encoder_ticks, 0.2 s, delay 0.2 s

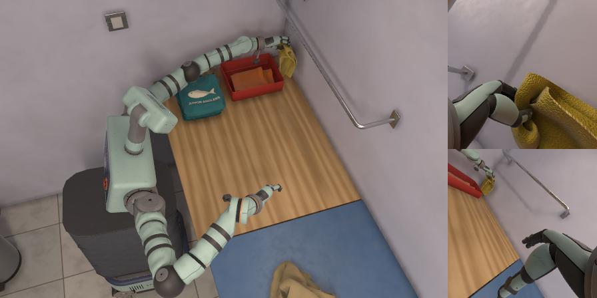R joints 96 110 -58 120 117 -48 25, 534 -282 1043, 30 17 -94, 82 46 34, 81, tips 12 -10 103, 18 89 104, 3 89 106. L joints 92 59 -50 28 129 -19 -59, 847 490 1012, 76 16 -63, -65 20 -73, 9, tips 16 -34 103, 18 -55 105, 4 -56 105. Torso joints 118. Base. Camera 249 -884 2265, 12 56 -82, 98 -22 0
3136,3301,1389,3416,3382,1500,2330,81,12,-10,103,18,89,104,3,89,106,3094,2723,1476,2364,3514,1836,1377,9,16,-34,103,18,-55,105,4,-56,105,118,0,0,2048

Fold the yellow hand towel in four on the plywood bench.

3136,3301,1389,3416,3382,1501,2330,81,13,-10,104,18,88,104,3,89,105,3113,2778,1338,2439,3455,1835,1568,0,16,-51,95,17,-40,100,4,-48,102,118,0,0,2048
